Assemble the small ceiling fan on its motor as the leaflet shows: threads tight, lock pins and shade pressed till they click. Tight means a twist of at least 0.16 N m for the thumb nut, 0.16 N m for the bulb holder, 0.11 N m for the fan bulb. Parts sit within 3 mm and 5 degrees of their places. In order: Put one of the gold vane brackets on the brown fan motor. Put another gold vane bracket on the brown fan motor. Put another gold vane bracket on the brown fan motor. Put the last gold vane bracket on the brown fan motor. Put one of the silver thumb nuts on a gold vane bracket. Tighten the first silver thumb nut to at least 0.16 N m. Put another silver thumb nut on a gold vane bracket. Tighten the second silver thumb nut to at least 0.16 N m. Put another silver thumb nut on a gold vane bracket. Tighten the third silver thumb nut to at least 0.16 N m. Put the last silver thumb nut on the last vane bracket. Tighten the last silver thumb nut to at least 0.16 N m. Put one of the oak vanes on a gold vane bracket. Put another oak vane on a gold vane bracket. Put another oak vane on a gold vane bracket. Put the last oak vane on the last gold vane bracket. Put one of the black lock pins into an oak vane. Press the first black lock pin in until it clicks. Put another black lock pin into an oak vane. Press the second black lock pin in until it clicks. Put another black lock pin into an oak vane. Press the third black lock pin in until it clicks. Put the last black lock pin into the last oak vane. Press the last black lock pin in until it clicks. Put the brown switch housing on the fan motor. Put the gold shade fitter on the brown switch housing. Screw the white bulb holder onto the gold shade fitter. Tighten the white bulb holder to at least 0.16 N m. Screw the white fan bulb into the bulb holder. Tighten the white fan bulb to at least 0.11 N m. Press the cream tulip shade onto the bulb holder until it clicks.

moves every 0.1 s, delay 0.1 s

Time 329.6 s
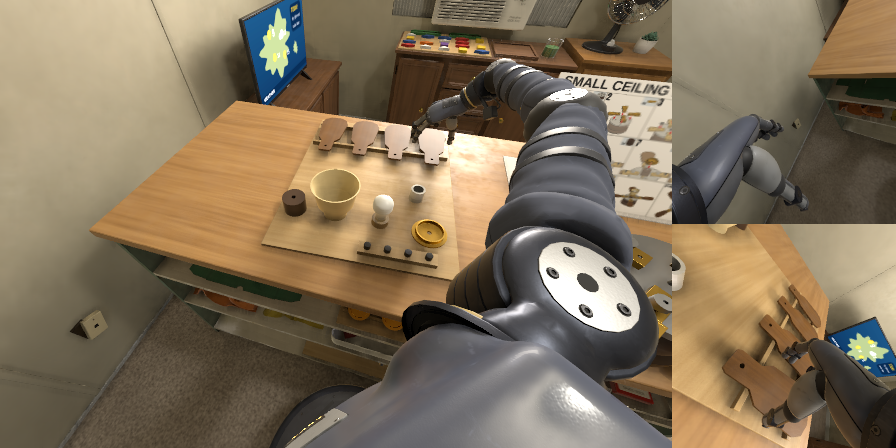C550 R574612427504598519402500520088t515495624i524598625m506598625r490540566l479539560e585552341 L384571240500600500565500424096t515512623i521394624m504394625r487393622l472396602e392548144 E460550

hold
hold
hold
R503504499500501501500
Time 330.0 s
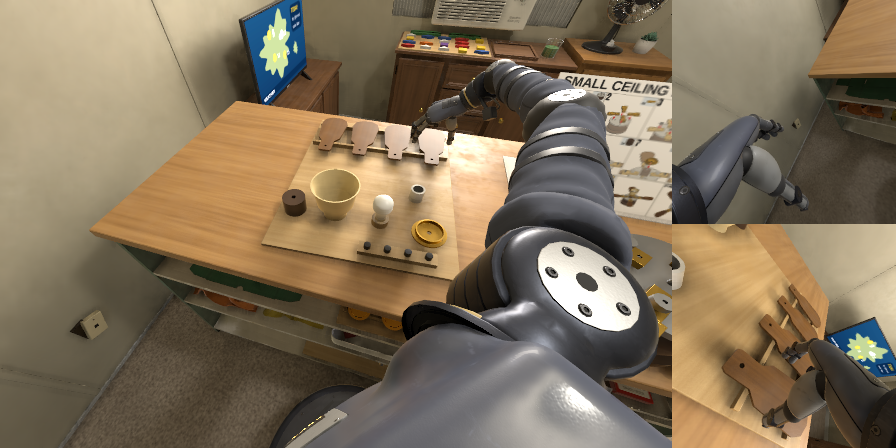C550 R574612428504598519402500520088t515495624i524598625m506598625r490540566l479539560e585552341 L384571240500600500565500424096t515512623i521394624m504394625r487393622l472396602e392548145 E460550

R505507498499502501500 L500501500
R504514499e500509500 Le498500501
R500520500e497512500
R500515500
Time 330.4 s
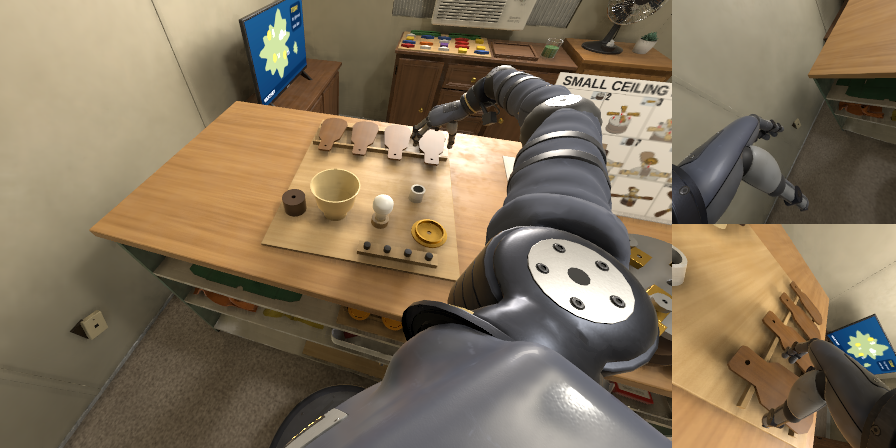C550 R575616427504598518402500522088t515495624i524598625m506598625r490540566l479539560e584554341 L384571240500600500565500424096t515512623i521394624m504394625r487393622l472396602e392548145 E460550

hold
hold
Rt500504500i500496500m500496500
Rt500505500i500495500m500495500
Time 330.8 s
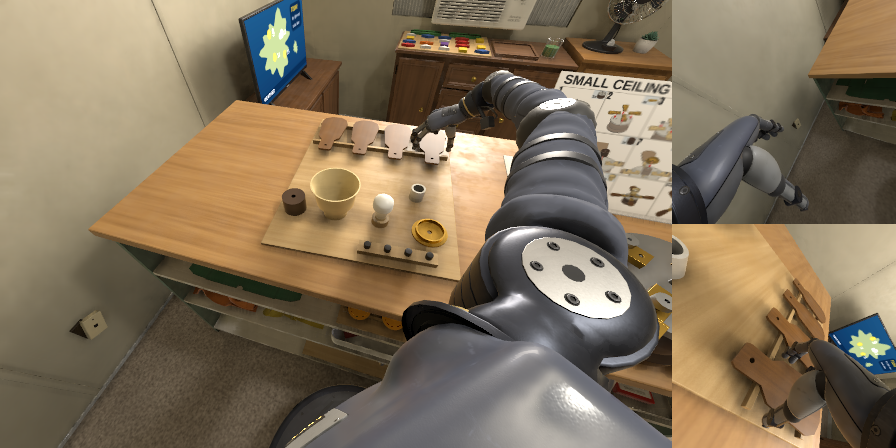C550 R575618427504598518402500522088t515495624i524598625m506598625r490540566l479539560e584555342 L384570240500600500565500424096t515512623i521394624m504394625r487393622l472396602e392548145 E460550

Ri500495500
Rt500504500i500495500m500495500
Rt500504500i500495500m500495500
R500501500t500504500i500495500m500495500
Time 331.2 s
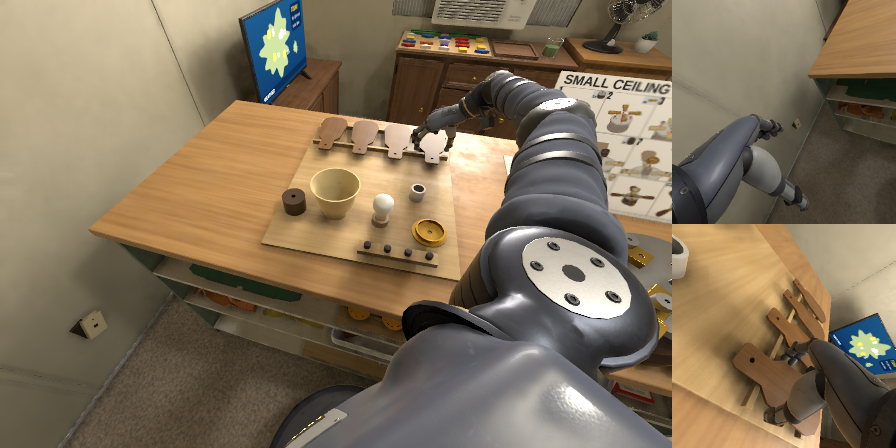C550 R575618427504598518402500522075t515501625i524591625m506591625r490540566l479539560e584555341 L384570240500600500565500424096t515512623i521394624m504394625r487393622l472396602e392548145 E460550

Rt500499500i500495500m500499500
Ri500495500
Rt500506500i500498500m500498499
Rt501520500i499494500m500492499r500500498l500500498
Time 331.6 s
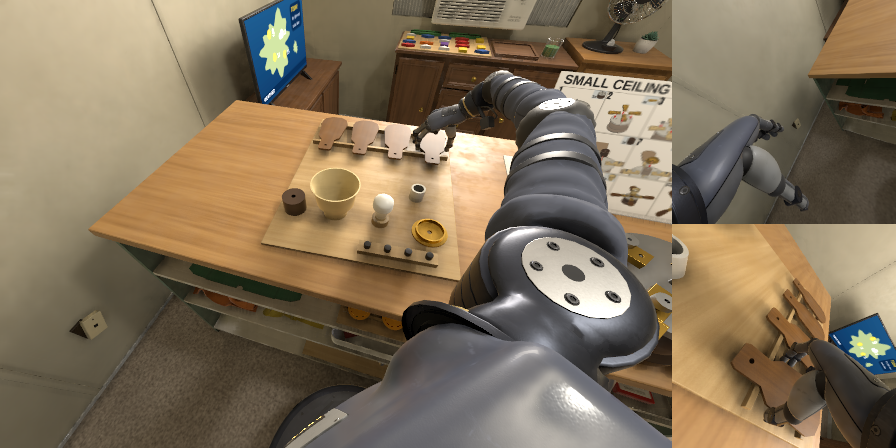C550 R575618427504598518402500522073t515500624i524586625m506590625r490540566l479539560e584555342 L384570240500600500565500424096t515512623i521394624m504394625r487393622l472396602e392548145 E460550

Rt502531498i499489500m500487498r500500497l501500497
Rt502532497i499485499m500485498
Rt501532496i499483499m500483498r500500497l501501497
Rr500500497
Rl500500498
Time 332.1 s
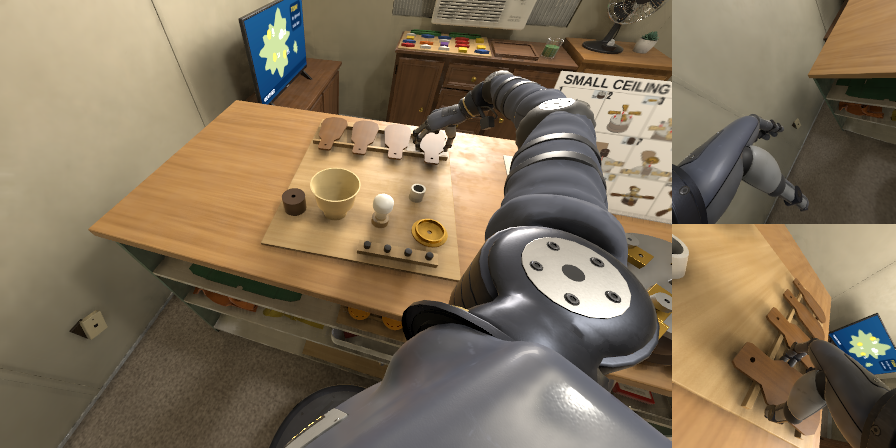C550 R575618427504598518402500522068t515505625i524587625m507589625r491540563l479539556e584555342 L384570240500600500565500424096t515512623i521394624m504394625r487393622l472396602e392548145 E460550

Rr499500497l500500498
hold
R500500500r500501497l500501498
R500494500
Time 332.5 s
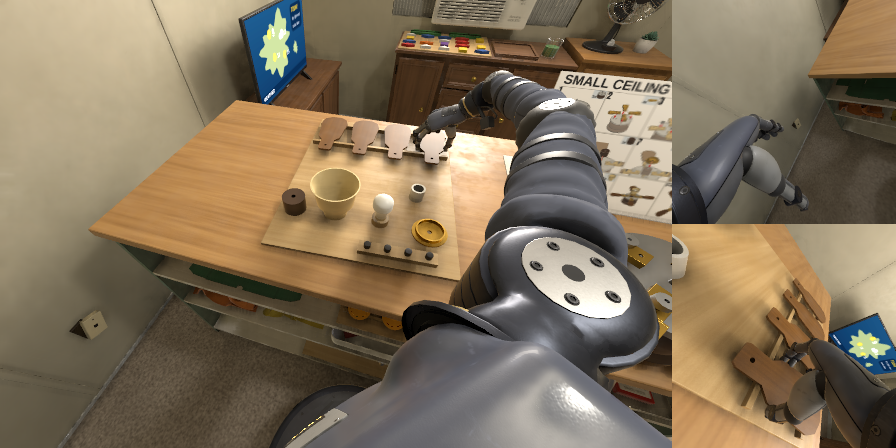C550 R575618427504598518402500522068t515504625i524587625m507589625r490540559l479540554e584555342 L384570240500600500565500424096t515512623i521394624m504394625r487393622l472396602e392548145 E460550

R500489500
R500491500t502532496r499501499l500501498
hold
hold
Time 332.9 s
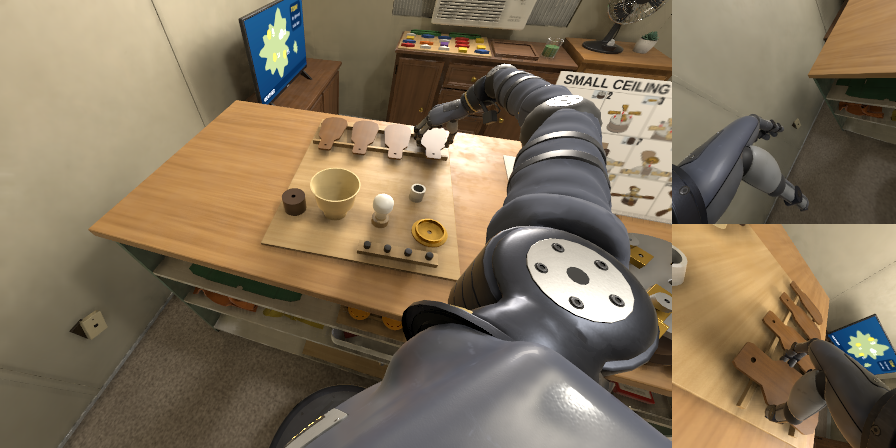C550 R575614427504598518402500522068t515505625i524587625m507589625r490541557l478541551e585554341 L384570240500600500565500424096t515512623i521394624m504394625r487393622l472396602e392548145 E460550

Rr500501499
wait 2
Re504503498
Re504505497
Re504506497
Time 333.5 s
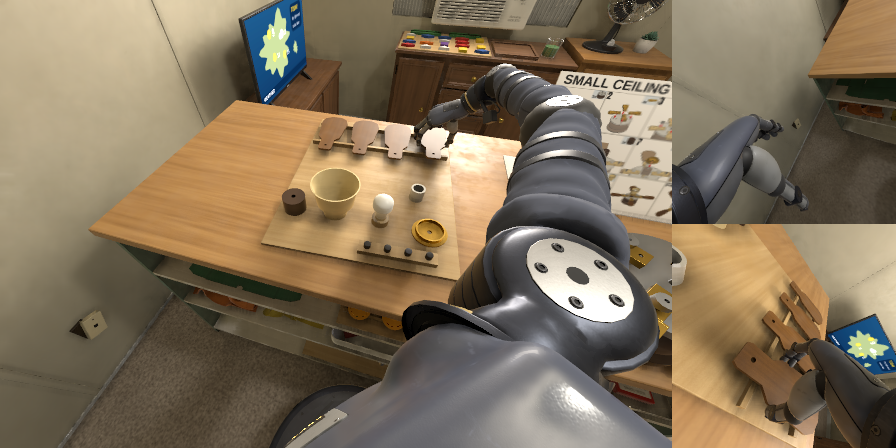C550 R575614427504598518402500522068t515505625i524587625m507589625r490542556l478542551e585554341 L384570240500600500565500424096t515512623i521394624m504394625r487393622l472396602e392548145 E460550

Re504507497
Re504508497
Re504508497
Re504508497
Re504508497
Re504508497
Re504508497
Re504508497
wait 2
R505491489501496500500
R510481476501492500500
R517477461501489500500
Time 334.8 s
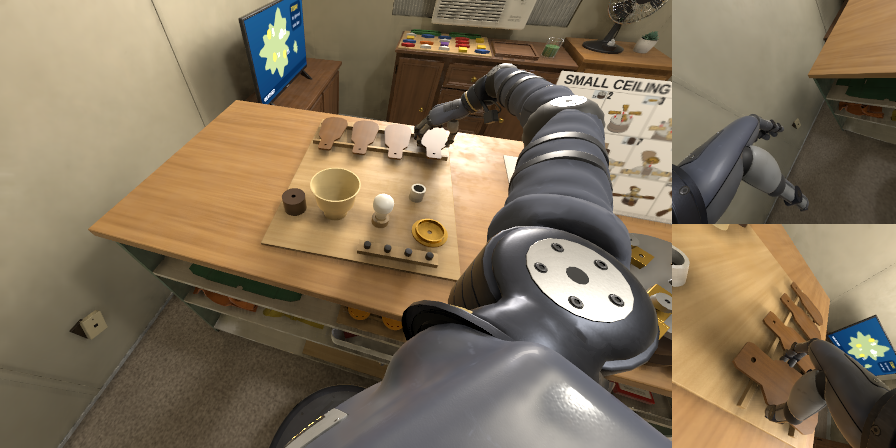C550 R575613425503598519402500519068t515505625i524587625m507589625r490542556l478542551e588553339 L384571240500600500565500424096t515512623i521394624m504394625r487393622l472396602e392548145 E460550

R521477450500485500500
R523480445500483500500
R523482445500483500500
R523483445500483500500
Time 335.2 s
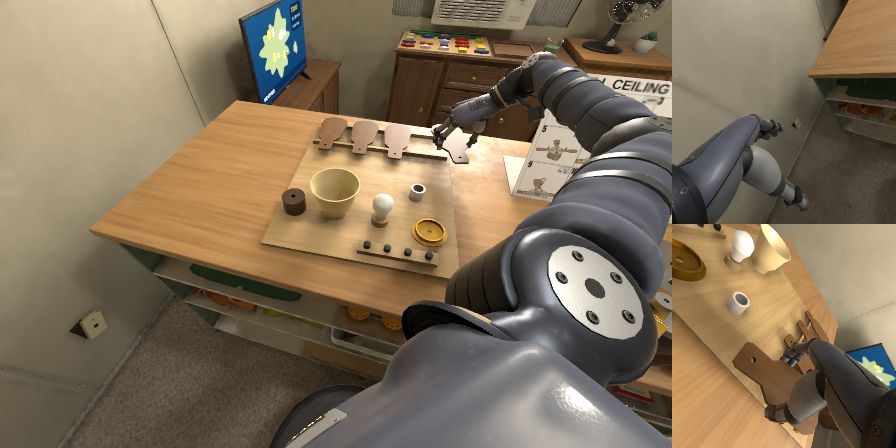C550 R583603406500598520400500499068t515505625i524587625m507589625r490542556l478542551e605554323 L384570240500600500565500424096t515512623i521394624m504394625r487393622l472396602e392548145 E460550

R523483444500482500500e521512462
R523484443500482500500e517514466
R524486443500482501500e515510466
R524488444499482501500t503532496m499483497r500501500e514498465
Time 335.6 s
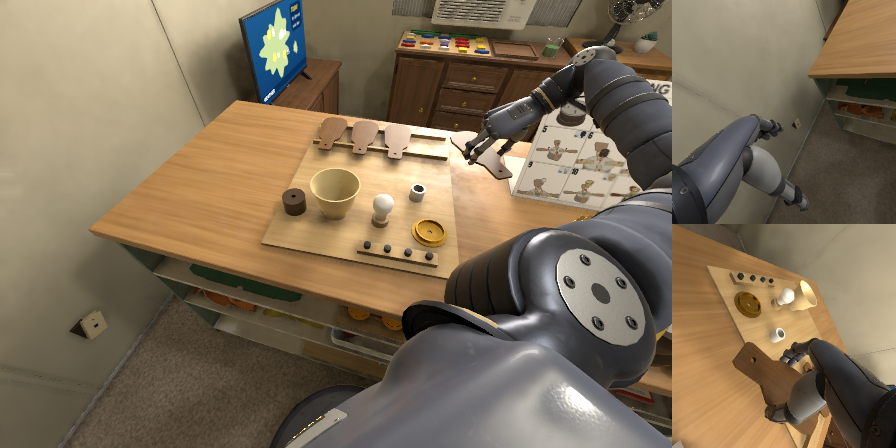C550 R593596382495598522404501473068t515505625i524587625m507589625r490542556l478542551e615560306 L384571240500600500565500424096t515512623i521394624m504394625r487393622l472396602e392548145 E460550

R523491446499482500500e513486464
R516496459499486500500e509481470
R511501473499491501500e506483480 Le500499500
R506504485499495501500e503488488
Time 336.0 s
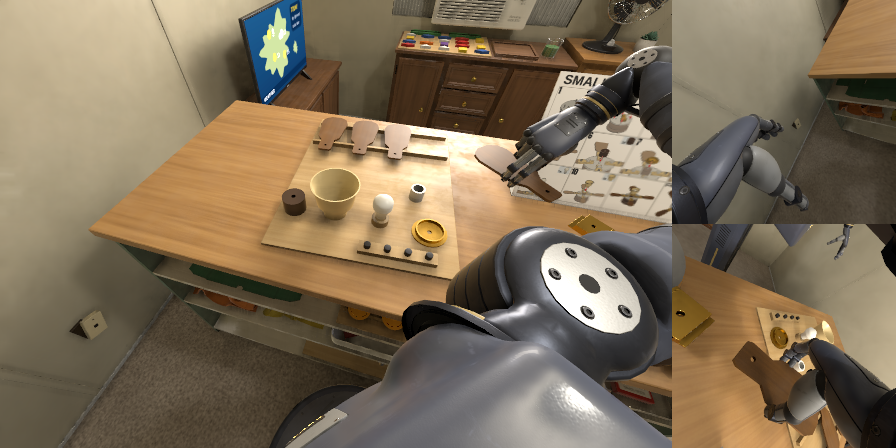C550 R603592361490597520413501451068t516504625i524587625m506589625r490543556l478542551e621557291 L384571240500600500565500424096t515512623i521394624m504394625r487393622l472396602e392548145 E460550

R503504492499497500500e502492494
R501502497e500494498
hold
hold
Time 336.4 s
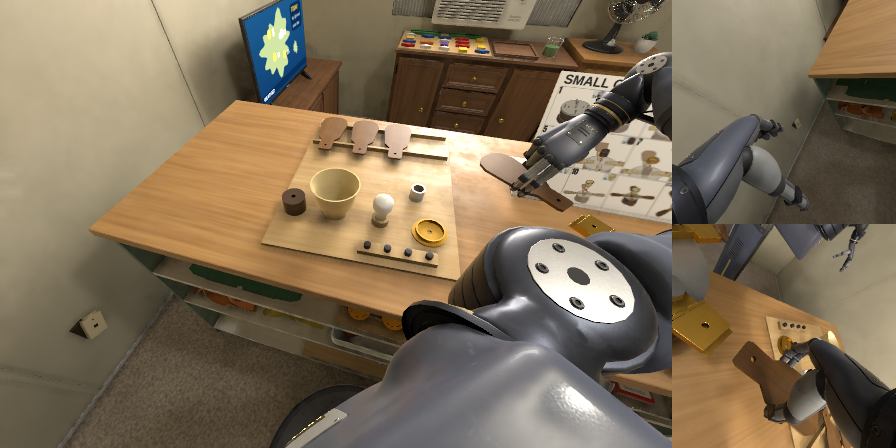C550 R604592356488597519415500447068t516504625i524587625m506588625r490543556l478542551e622552287 L384570240500600500565500424096t515512623i521394624m504394625r487393622l472396602e392548145 E460550

Rt500532496
hold
hold
R505504492e501494492
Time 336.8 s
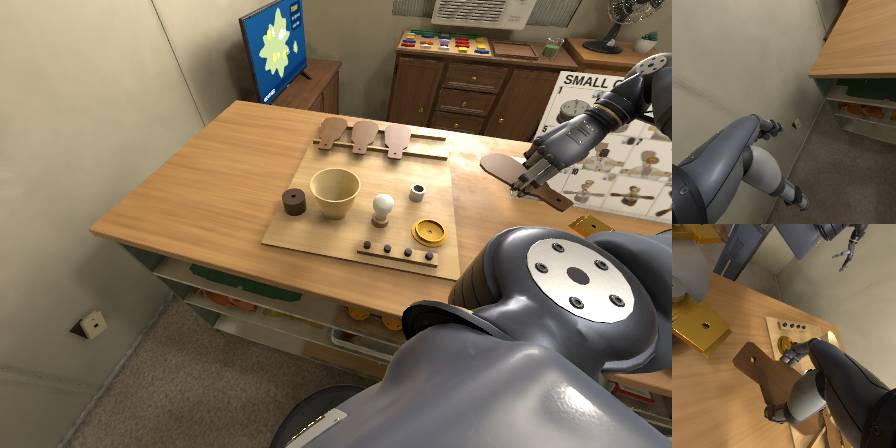C550 R604592356488597519415500447068t515505625i524587625m506589625r490543556l478542551e622552287 L384571240500600500565500424096t515512623i521394624m504394625r487393622l472396602e392548145 E460550

R510507486499499499500e502490488
R510508486e502492489 Le500500500
R507508491
R503506496
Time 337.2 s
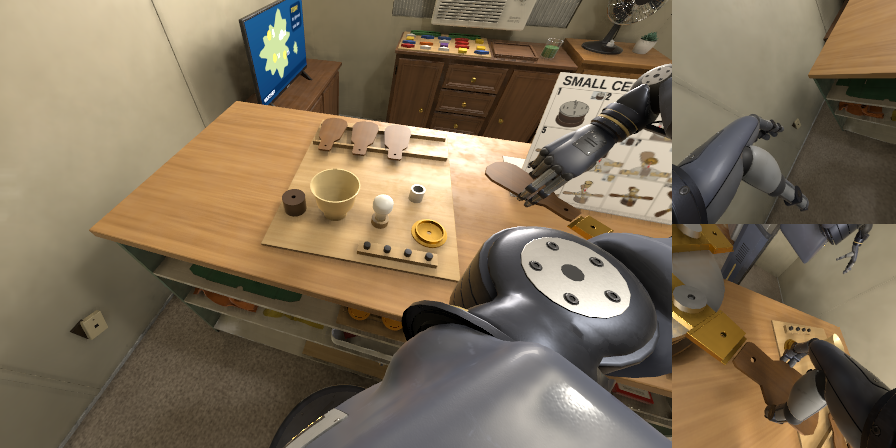C550 R608595351489598518416500446068t515505625i524587625m506589625r490543556l478542551e622549284 L384571240500600500565500424096t515512623i521394624m504394625r487393622l472396602e392547145 E460550

hold
hold
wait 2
R503500496
R505500491500501499500
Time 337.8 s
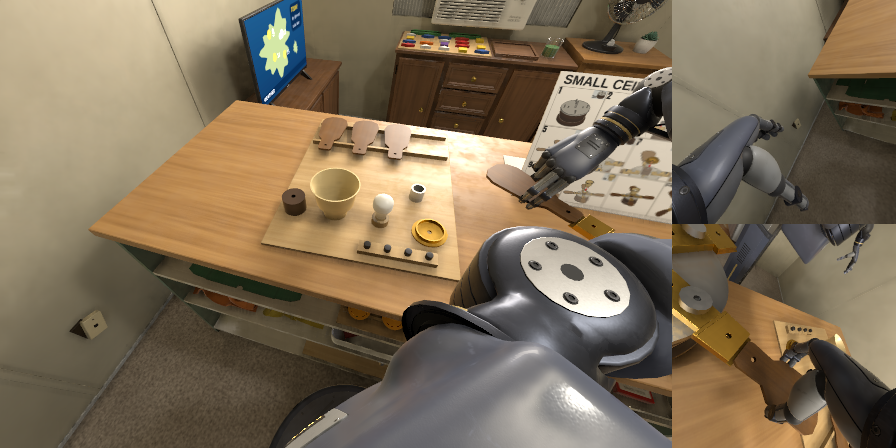C550 R608596351489598518416500446068t515505625i524587625m506589625r490543556l478542551e622549282 L384570240500600500565500424096t515512623i521394624m504394625r487393622l472396602e392548145 E460550

R507500487
R508500486500501500500e501493488
R508500487e500486489
R508501487e500489489
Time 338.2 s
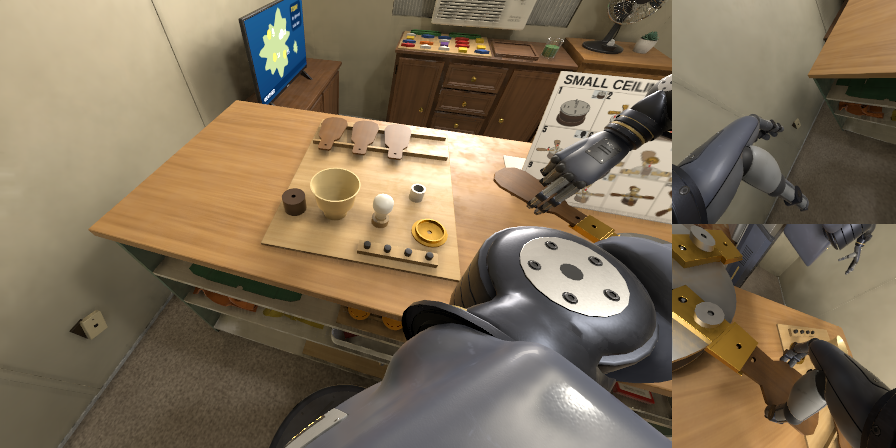C550 R611596346490598518415501447068t515505625i524587625m506589625r490543556l478542551e623548278 L384571240500600500565500424096t515512623i521394624m504394625r487393622l472396602e392548145 E460550

R507501488e500496489
R506501490
R503501494
hold
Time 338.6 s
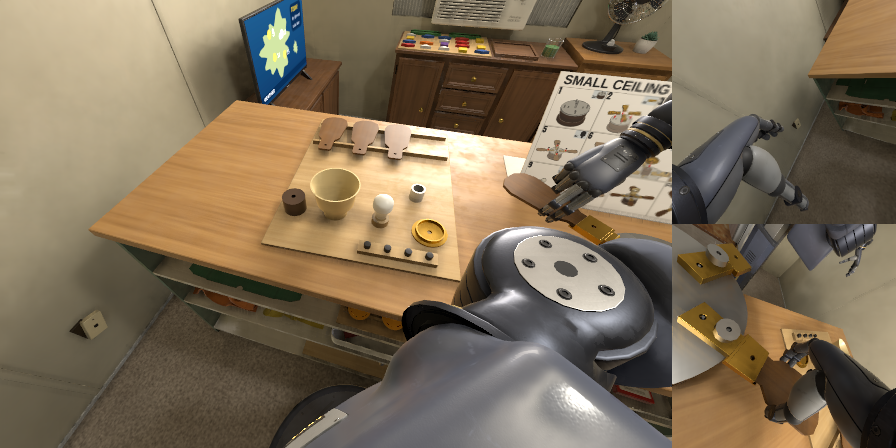C550 R614595341490598518415501447068t515505625i524587625m506589625r490543556l478542551e623545273 L384571240500600500565500424096t515512623i521394624m504394625r487393622l472396602e392548145 E460550

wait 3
Rt500516500i499492500m500491499
Rt501500500i500499500m500499500
Rt500499500i500502500m500501500
Rt500498500i500503500m500503500
Rt500498500i500504500m500504500
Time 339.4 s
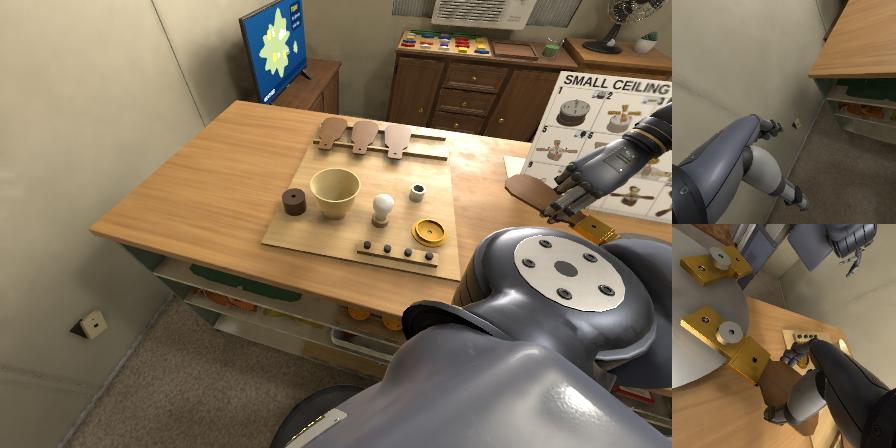C550 R614595341490598518415501447072t515502624i524588625m506589625r490543556l478542551e623545273 L384571240500600500565500424096t515512623i521394624m504394625r487393622l472396602e392548145 E460550

Rt500494500i500508500m500508500r500499502l500499501
Rt500494500i500508500r500500504l500498505
Rr500499504l500499504
Rr500497504l500499503
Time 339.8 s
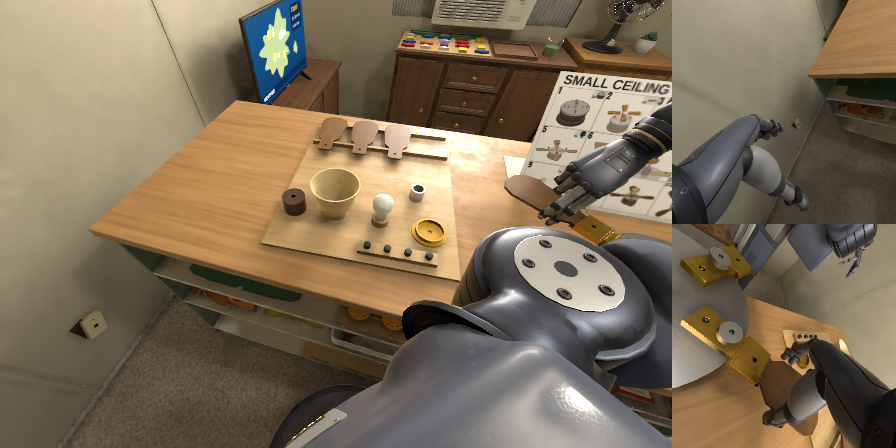C550 R614595341490598518415501447085t515496624i524596626m506597625r490542558l478540552e623545273 L384571240500600500565500424096t515512623i521394624m504394625r487393622l472396602e392548145 E460550

Rr500498504l501499504
R501496500r500499505l501499504
R501486500l501500504
R500480500l500500502
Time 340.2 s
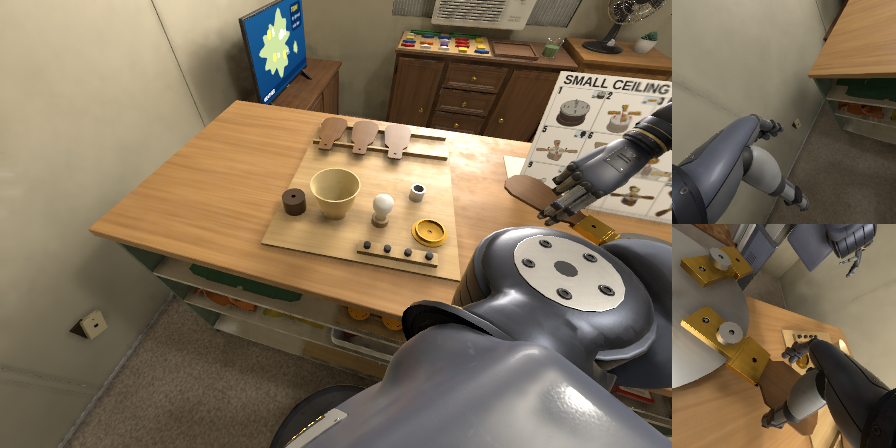C550 R615595341490598518415501447088t515495624i524598625m506598625r490540564l479539558e623545273 L384571240500600500565500424096t515512623i521394624m504394625r487393622l472396602e392548145 E460550

R499479499r500500501
R499485500
R500494500
hold
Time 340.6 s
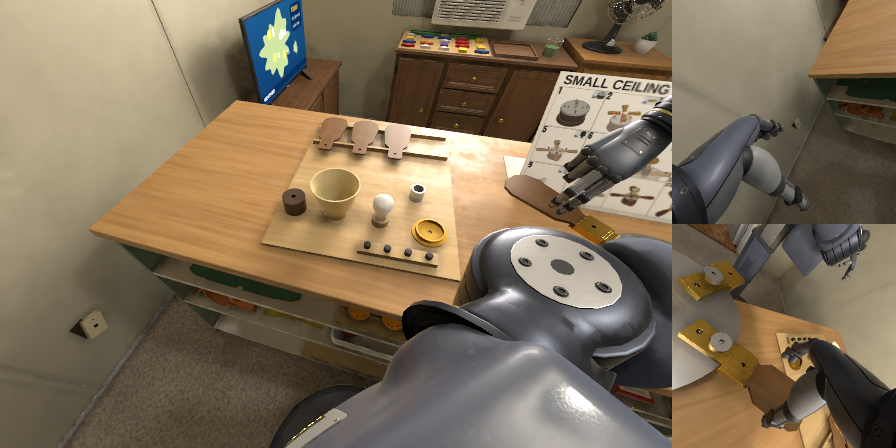C550 R615586340490598518415501447088t515495624i524598625m506598625r490540566l478539560e623543273 L384571240500600500565500424096t515512623i521394624m504394625r487393622l472396602e392548145 E460550

hold
hold
B500500501
B500500508
B500500521
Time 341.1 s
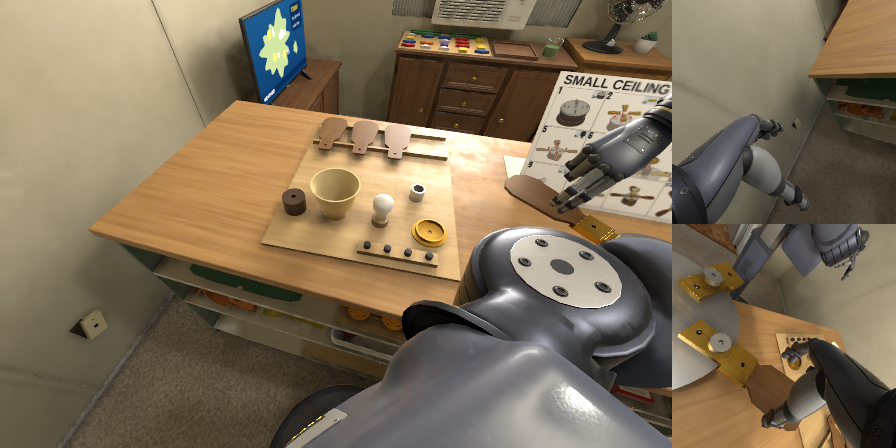C550 R615586340490598518415501447088t515495624i524598625m506598625r490540566l478539560e623543273 L384571240500600500565500424096t515512623i521394624m504394625r487393622l472396602e392548145 E460550

R499501501 B500500536
L499501499 B500500549
B500500560
R499500500 B500500568
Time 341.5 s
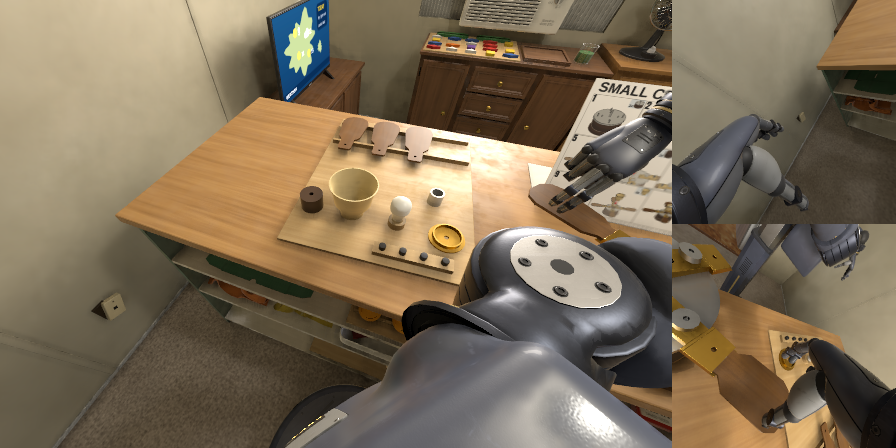C550 R614586341490598518415501447088t515495624i524598625m506598625r490540566l478539560e622543273 L384570240500600500565500424096t515512623i521394624m504394625r487393622l472396602e392548145 E460550

L500502499 B500500572
R499501500 B500500573
L500501499 B500500570
B500500565
